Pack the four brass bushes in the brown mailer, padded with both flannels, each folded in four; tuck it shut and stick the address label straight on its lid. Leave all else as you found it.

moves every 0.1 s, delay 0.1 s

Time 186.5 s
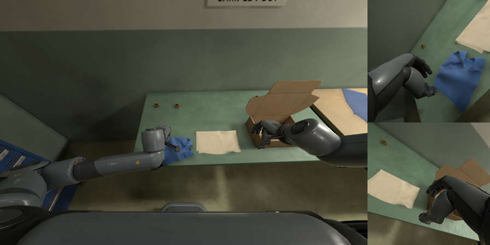C552 R583618319500600500516500599060t517509623i527585625m506586624r484585621e602497248 L475642328487599501484499401036t517480624i526427625m506427625r485427621e394593267 E500552

L469501497499503494500e474470473
L472501497499503495500e479470477
L474501498499502496500
L478500498500502496500
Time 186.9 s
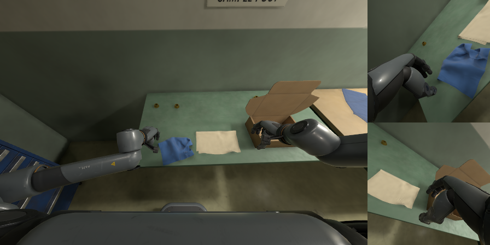C552 R583618319500600500516500599060t517509623i527585625m506586624r484585621e602497248 L462643326496600500479499402036t517480624i526427625m506427625r485427621e382580255 E500552

L487500499500501497500
hold
hold
hold
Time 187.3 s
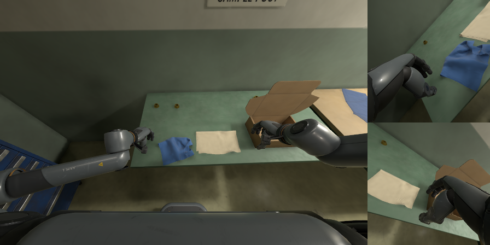C552 R583618319500600501516500599060t517509623i527585625m506586624r484585621e602497248 L456643325501600500477500403036t517480624i526427625m506427625r485427621e378573250 E500552

hold
hold
hold
R500500502501500500500
R500500504502499500500
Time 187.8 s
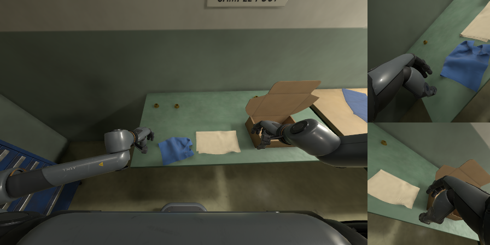C552 R583618319500600501516499599060t517509623i527585625m506586624r484585621e602497248 L456643325500600500477500403036t517480624i526427625m506427625r485427621e378573250 E500552

R500500506503499501500e512510495
R500501508504499501500e517514494
R500501510505499501500e520517494
R501501511505498500500e522520494
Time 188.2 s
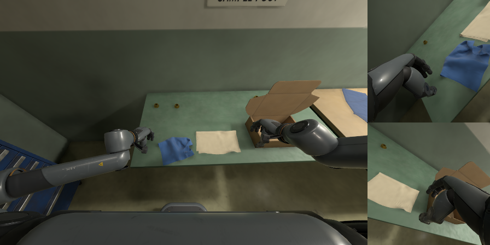C552 R583618322499600505514495599060t517509623i527585625m506586624r484585621e606501247 L456643325500600500477500403036t517480624i526427625m506427625r485427621e378573250 E500552

R500503512506498500500e523524494
R499505513506499500500e524529494
R499506513506499500500e525534493
R499507513506499500500e525538493
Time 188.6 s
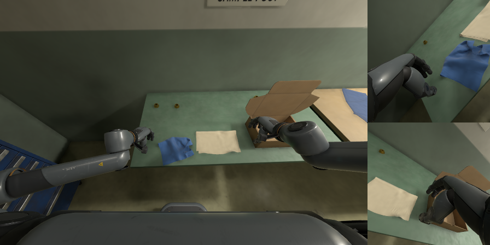C552 R583619328498599514512487598060t517509623i527585625m506586624r484585621e616511244 L456643325500600500477500403036t517480624i526427625m506427625r485427621e378573250 E500552

R497509513506500500500e523542495
R495511512505500499500e521546495
R492513512504499499500e518549496
R488516511503499499500e514553499
